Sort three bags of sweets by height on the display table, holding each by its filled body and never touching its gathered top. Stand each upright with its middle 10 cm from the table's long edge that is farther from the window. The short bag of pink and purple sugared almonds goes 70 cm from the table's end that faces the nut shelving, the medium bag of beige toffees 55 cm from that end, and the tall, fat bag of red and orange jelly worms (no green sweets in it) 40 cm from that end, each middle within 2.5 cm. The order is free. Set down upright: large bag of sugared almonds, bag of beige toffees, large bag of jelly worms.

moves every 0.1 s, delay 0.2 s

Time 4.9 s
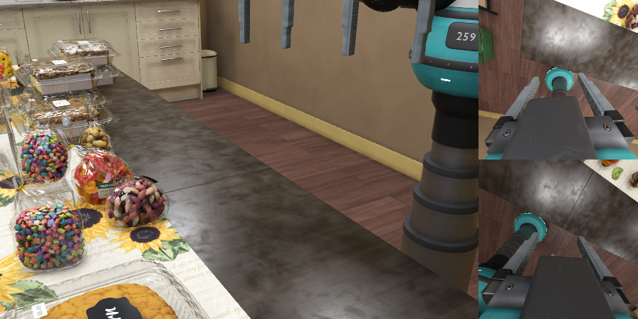C523 R513537469500600501423500564080e512495533 L546530400501600501423500563080e610481384

hold
R500497500 L500497500
R500490500e500491500 L500490500e500491500
R500482500e500482500 L500482500e500482500
R500477500e500477500 L500477500e500477500
R500476500e500477500 L500476500e500477501
R500477500e500478500 L500477500e500478501
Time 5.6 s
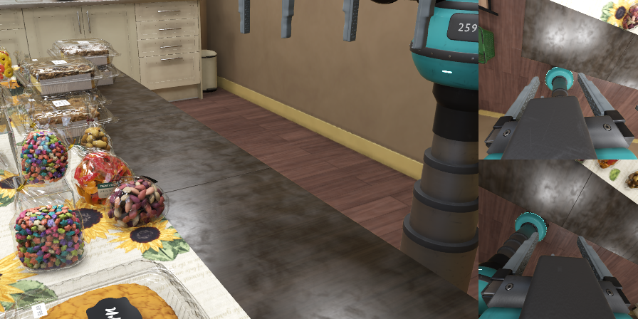C523 R513531469500600501423500564080e513491533 L546524400501600501423500563080e610477384

R500482500e500481500 L500482500e500481499
R500490500e500487501 L500490500e500487498
hold
hold
hold
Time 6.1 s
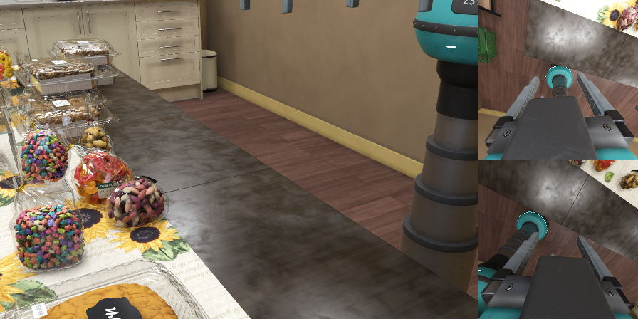C523 R513522469500600501423500564080e512480533 L546515400501600501423500563080e610466384

hold
hold
hold
R501500499500501499500
R502502497499503499500
R502503494498506498500
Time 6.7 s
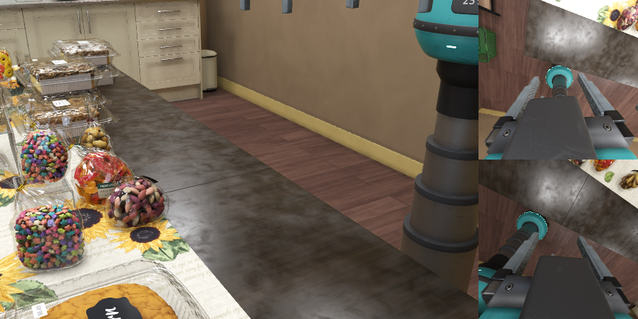C523 R513522469500600501423500564080e513480533 L546515400501600501423500563080e611466384

R504504492497508497500
R505506490496510496500
R506507488496512494500
R507507486496514493500
R508507484495516492500
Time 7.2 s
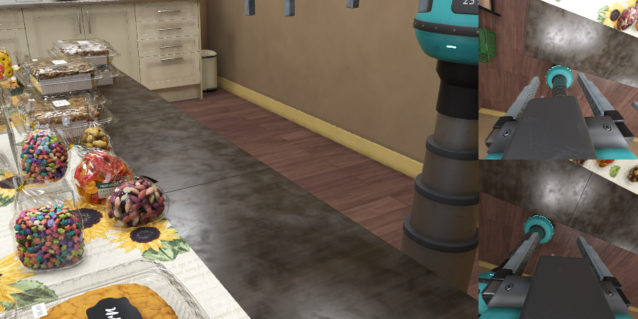C523 R515524465505600496431506572080e512481533 L546515400501600501423500563080e610466384

R509508483495518491500
R510508481495521490500
R511508479496523488500
R511508478496525486500
R510508477496527484500
